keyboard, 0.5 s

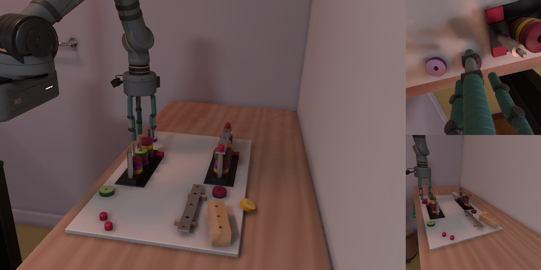R -183 439 1075, 0 100 0, 34 0 -94, 51. Base. Camera 504, 1 38 93, 100 -3 0

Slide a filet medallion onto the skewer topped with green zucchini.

> d3 f31 w1
